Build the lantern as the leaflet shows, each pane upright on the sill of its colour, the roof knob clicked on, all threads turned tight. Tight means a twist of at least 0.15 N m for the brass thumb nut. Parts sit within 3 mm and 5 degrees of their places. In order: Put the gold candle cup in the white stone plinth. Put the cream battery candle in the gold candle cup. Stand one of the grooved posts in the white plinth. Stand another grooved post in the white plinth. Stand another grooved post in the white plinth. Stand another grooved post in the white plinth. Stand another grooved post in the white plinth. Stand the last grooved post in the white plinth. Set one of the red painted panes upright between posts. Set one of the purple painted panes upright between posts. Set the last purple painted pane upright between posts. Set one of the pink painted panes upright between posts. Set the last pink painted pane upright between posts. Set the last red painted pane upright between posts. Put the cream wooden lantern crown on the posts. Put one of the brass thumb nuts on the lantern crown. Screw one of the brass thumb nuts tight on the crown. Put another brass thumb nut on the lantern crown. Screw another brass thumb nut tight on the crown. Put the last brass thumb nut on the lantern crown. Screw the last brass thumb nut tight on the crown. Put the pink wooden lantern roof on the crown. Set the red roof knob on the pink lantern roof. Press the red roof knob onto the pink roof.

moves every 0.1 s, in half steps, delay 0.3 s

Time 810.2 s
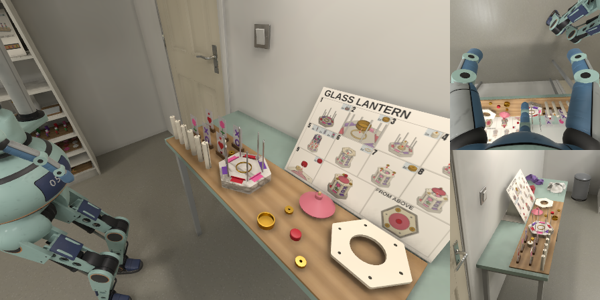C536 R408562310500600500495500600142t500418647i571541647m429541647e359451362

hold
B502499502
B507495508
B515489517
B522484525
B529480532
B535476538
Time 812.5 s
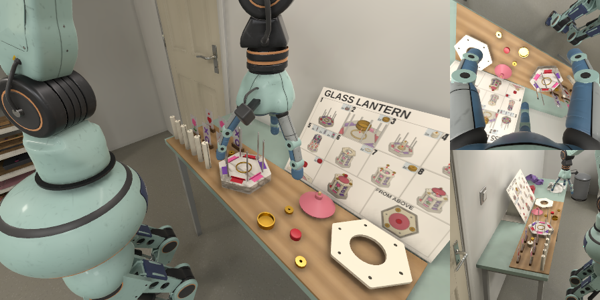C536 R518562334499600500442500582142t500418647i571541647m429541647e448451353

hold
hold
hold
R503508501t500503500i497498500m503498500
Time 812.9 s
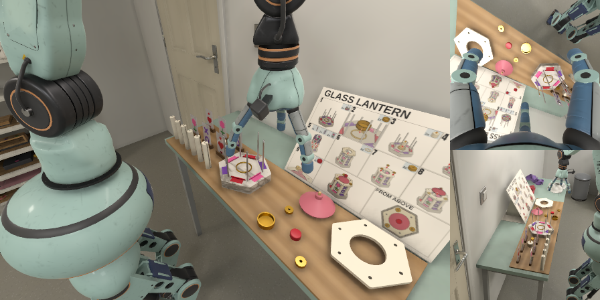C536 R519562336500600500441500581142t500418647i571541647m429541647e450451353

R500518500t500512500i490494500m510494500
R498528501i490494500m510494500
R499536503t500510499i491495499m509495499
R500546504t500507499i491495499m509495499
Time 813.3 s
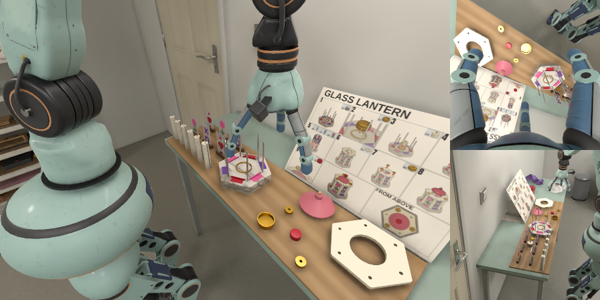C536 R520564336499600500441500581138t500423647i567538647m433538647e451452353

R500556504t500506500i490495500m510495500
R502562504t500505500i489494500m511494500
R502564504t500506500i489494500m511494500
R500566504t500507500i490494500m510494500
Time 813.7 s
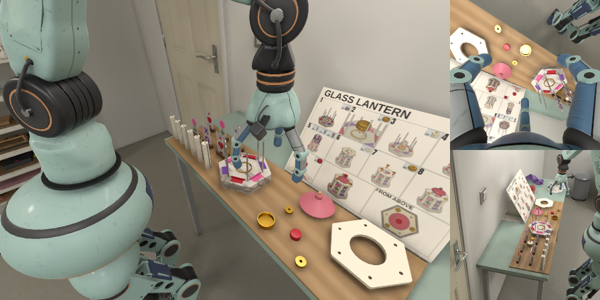C536 R519574337499600500441500581111t500435646i554531646m446531646e456454352

R498566505t500508500i490494500m510494500
R499564503t500509500i490494500m510494500
R499564503t500509500i496497500m504497500
R500564504t500509500i496497500m504497500
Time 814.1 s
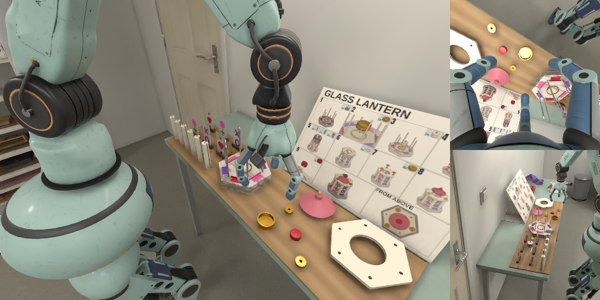C536 R520587337499600500441500581090t500441646i543525647m457525647e463458351

R500562504t500512500i497498500m503498500
R500556504t500502500i495498499m505498499
R499550503t500510498i484491496m516491496
R499544503t500503500i497498500m503498500
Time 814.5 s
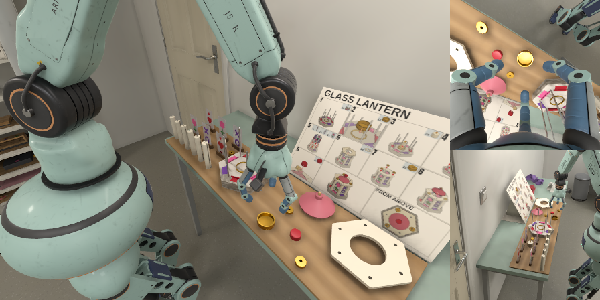C536 R519603338499600500441500581069t500455646i536520647m464520647e475467350

R501540502t500513498i489493497m511493497
R501532502t500500501i507504502m493504502
R498524501
R498516501
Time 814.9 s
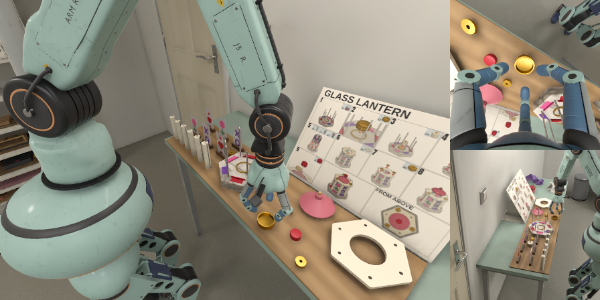C536 R519612339499600500441500581052t500461646i527516645m473516645e480472350

R501510502
R501506502i502501500m498501500
R500502500
hold
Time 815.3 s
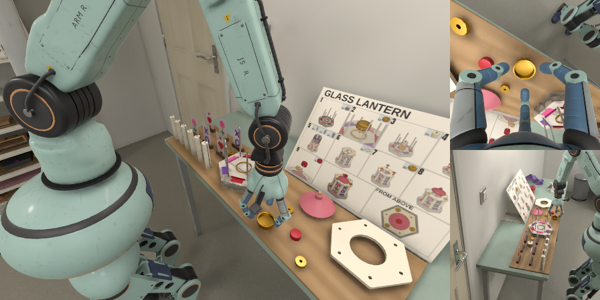C536 R519617339500600500441500581060t500461646i533519647m467519647e484476350

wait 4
R500516500
R503530501t500505500i496498500m504498500
R503530501
R500524500t500505500i496498500m504498500
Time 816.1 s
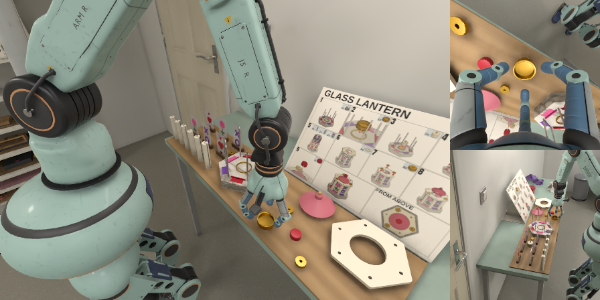C536 R519618339500600500441500581062t500461646i534519647m466519647e485477349

R500514500t500505500i496498500m504498500
Rt500504500i496498500m504498500
Rt500501500i499500500m501500500
Rt500506499i492495498m508495498
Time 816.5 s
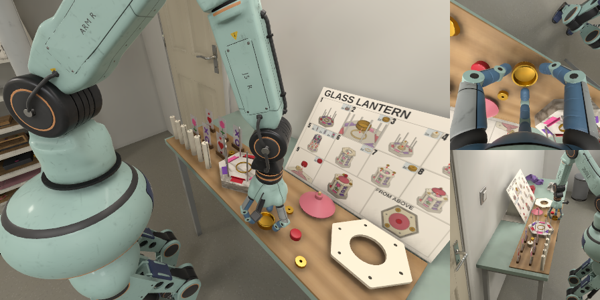C536 R520624339499600500441500581053t500467646i530517646m470517646e488481349

Rt500512496i486491494m515491494
Rt500515495i482489493m518489493
Rt500512495i486492494m514491494
Rt500510497i488494496m512493496
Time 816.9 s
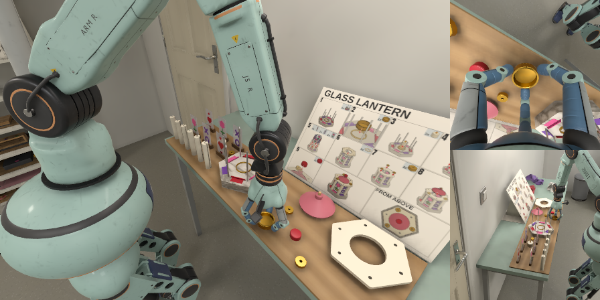C536 R520624339500600500441500581046t500470646i527516646m473516646e488481349

R500496500t500508497i491496497m509494496
R500478500t500507498i492496498m509495497
R500456500t500506498m508495497
R500426500i493496497
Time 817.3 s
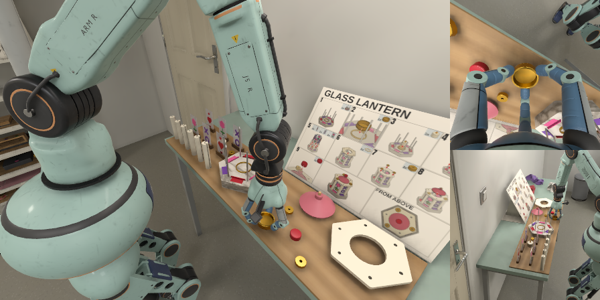C536 R520624339500600500441500581042t500471646i525514646m474515646e488481349

R500404504i493496497m507495497
R494394520
R489398543
R485412567t500507498i492495497m509494497
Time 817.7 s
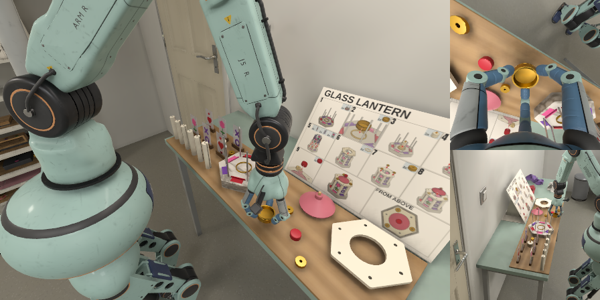C536 R520611339500600500441500581043t500471646i525515646m474515646e479470351

R481430586i491495497m510494497
R477446601501498502500t500508498
R474458609
R474472609m509494497
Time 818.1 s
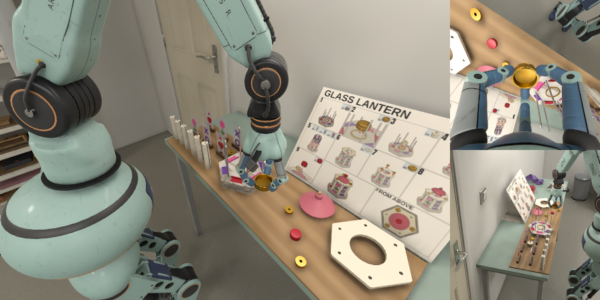C536 R517591350500600500441500581043t500471646i525515646m474515646e463458358

R476482608t500507498i492495498m508495497
R480492593t500506498i493496498
R483500576503498501500t500505498i494496498m507495498
R488506554i494497498m506496498
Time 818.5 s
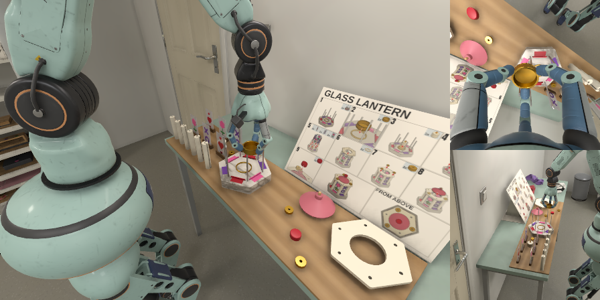C536 R512583371500600499440501580043t500471646i525515646m474515646e455455364

R493508532t500504498i495497498m505496498
R498504514
Rt500506498i494496498m507496498
Rt500508498i491495497m509494497
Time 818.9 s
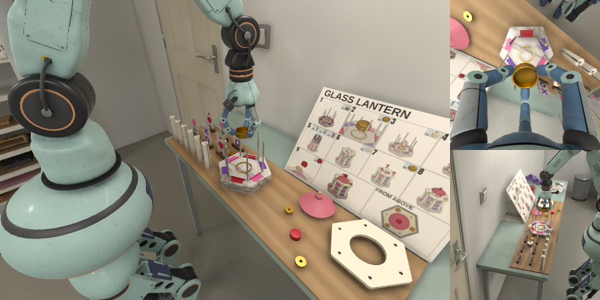C536 R508582388500600499440500580043t500471646i526515646m474515646e454455370

Rt500510497i489494496m511493496
hold
Rt500508497i490494496
Ri491495497m510494497
Rt500507498i492495497m509494497
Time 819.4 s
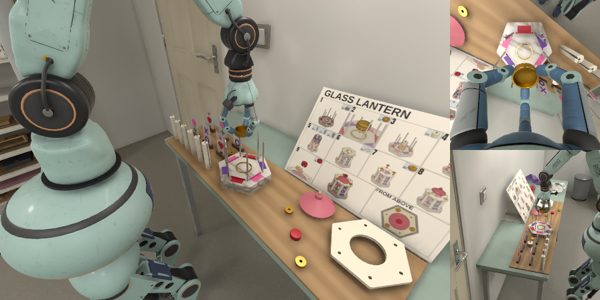C536 R508583389500600500440500580043t500471646i525515646m474515646e454455370

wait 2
R502518499
R501538497t500507498i493496498m509495497
R501558497
R502570499m508495497
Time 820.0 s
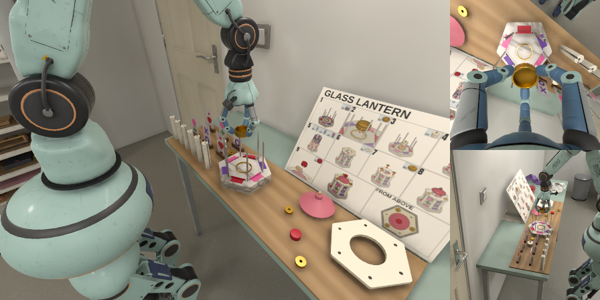C536 R508583389500600500440500580043t500471646i525515646m474515646e455456371

R500574500t500506498
R500574500i493496498
R500568500
R500560500
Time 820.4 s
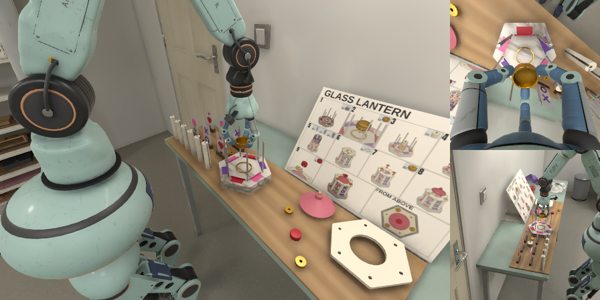C536 R508597389499600500440499580043t500471646i525515646m474515646e465462374

R500542500
R500526500m507495498
R500512500
hold
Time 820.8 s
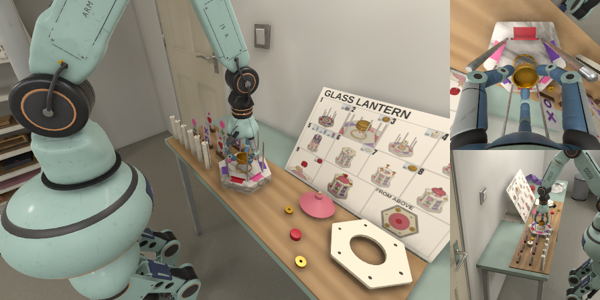C536 R508610389499600500440499580043t500471646i526515646m474515646e472469377

Ri494496498
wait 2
R500508500
R500516500
R500516500t500505499m506495498
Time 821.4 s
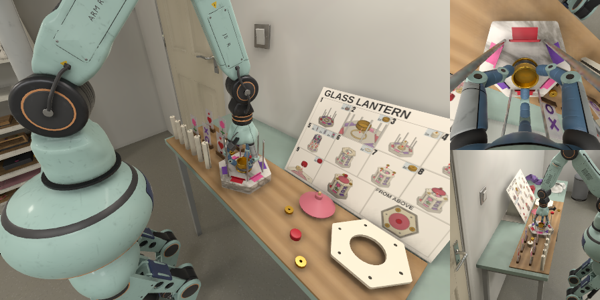C536 R508613389500600500440500580043t500471646i525515646m474515646e474471378

R500512500
R500508500
Ri495497498m506496497
Rt500504499m506497498
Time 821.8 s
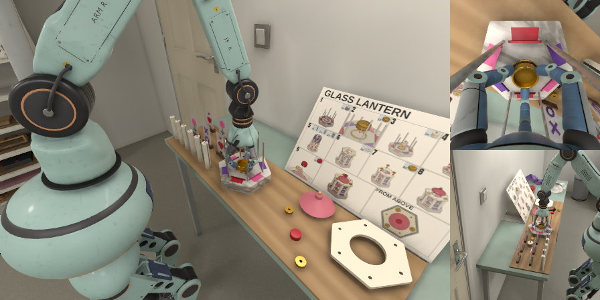C536 R508616389499600500440500580043t500471646i525515646m474515646e476473379

Rm505497498
Rt500505498m506496498
hold
Rt500506498i494496498m507496498
Rt500507498i493496498m508495497
Rt500506498i494496498m507496498
R500500500t500502499i498499499m502498499
R500498500t500499500i501501500m499500500
Rt500497500i503502500m497502500
Rt500495500i504502500m496502500
hold
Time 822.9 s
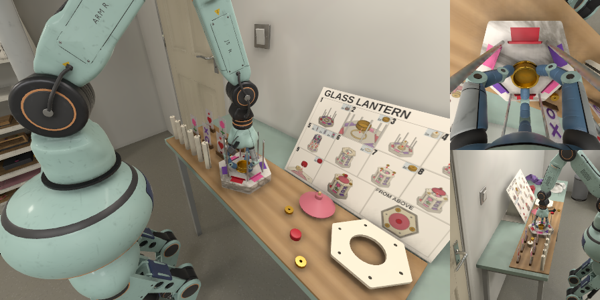C536 R508617389500600500440500580044t500471646i526515646m474515646e477474379

Rt500497500
R500496500t500498500i502501500m499501500
R500480500
R500458500m499501500
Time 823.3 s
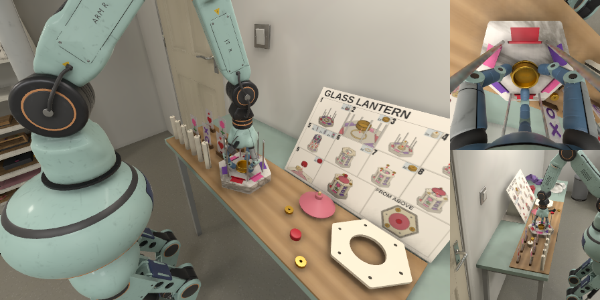C536 R508616389500600500440500580053t500465646i530517646m470517646e477473379

R500428500
R500406500t500503501i498499501m502499501
R500398500t500505499i493496498m507496498
R497402504t500503500i498499500m503498500
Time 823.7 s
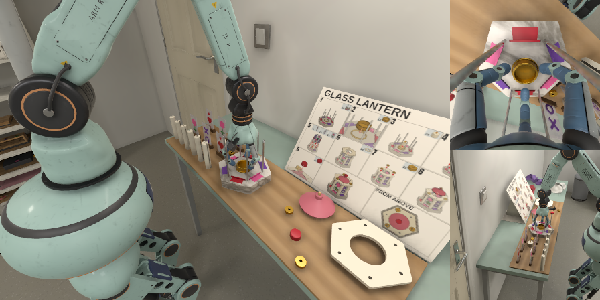C536 R508610389500600500440500580056t500464646i531518646m469518646e470467376

R491420519498494501500t500507498i491495497m509495497
R482436542500486500500t500499501i502501501m498501501
R467462571501476502500
R455484594501468502500
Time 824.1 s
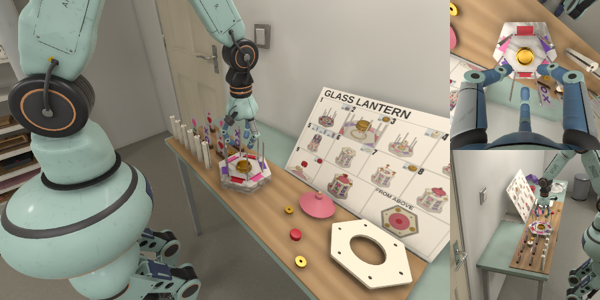C536 R508588390500600500439500579047t500468646i527516645m473516646e456456372

R451506602500464500500i502501501
R452524600500466500500
R454542596501468502500
R456558591501468502500
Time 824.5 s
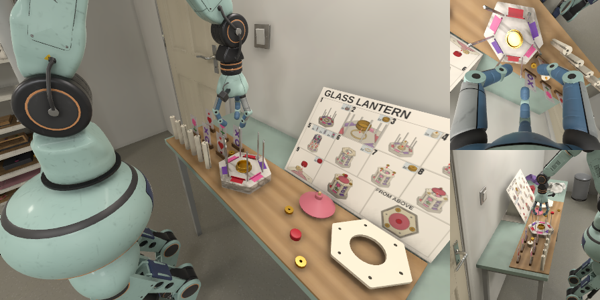C536 R500581406500600500425500566049t500467647i528516646m472516646e450455377

R464576579503474501500
R472586559503480501500
R484582532503488501500
R494572511
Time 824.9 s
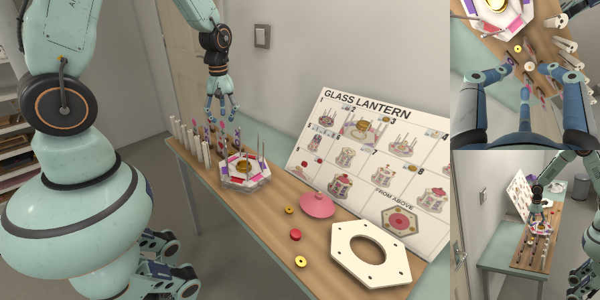C536 R491589424500600499412501548050t500467647i529517647m471517646e452459386

R499554503
R500534500
R499516498
hold
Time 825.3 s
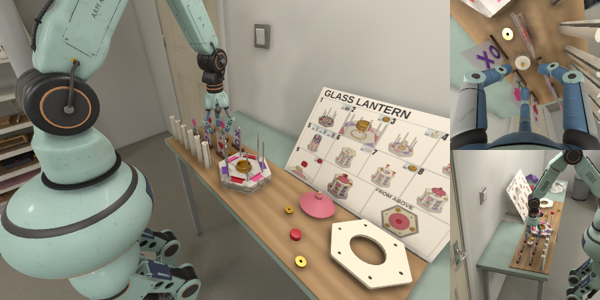C536 R487608433499600500408500539050t500467647i529517647m471517646e459471399

hold
R500502500
hold
hold
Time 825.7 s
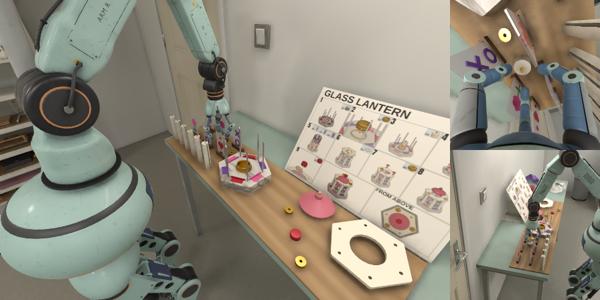C536 R487611433500600500408499539050t500467647i529517647m471517646e460472400

hold
R502516499
R504532500
R504538500
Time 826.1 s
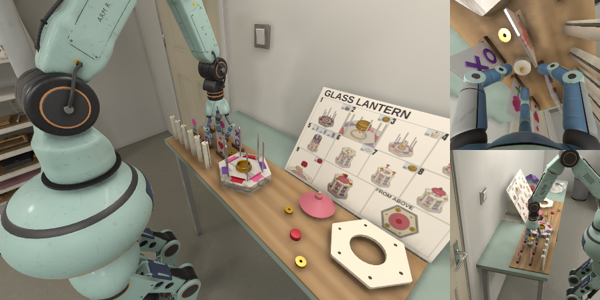C536 R487611433500600500408499539050t500467647i529517647m471517646e460472400

R502536499t500506500i495497500m504498500
R502530499
R500522500t500506500m504498500
R500512500t500504500i496498500m504498500
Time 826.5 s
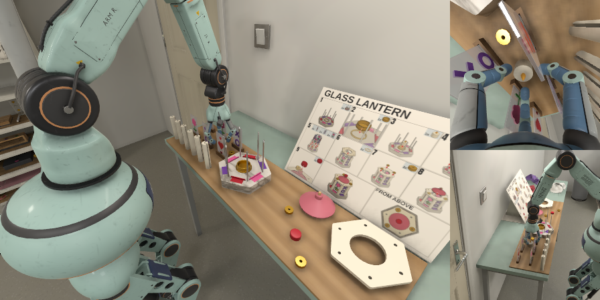C536 R487619433499600500408499539049t500468647i528516647m472516646e464478404

Ri497498500m504498500
Rt500505498i495497498m505497498
Rt500509497i490494496m510494496
Rt500506497i494497497m506496497
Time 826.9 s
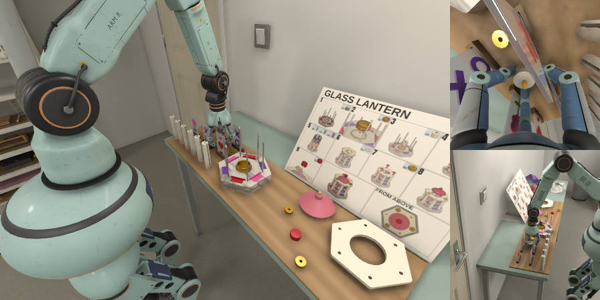C536 R488622433500600500408499539037t500474647i523513647m476514647e465480405

Ri494497498m506495498
Rt500506498
Ri493496497m507495497
Rt500507498m508494497
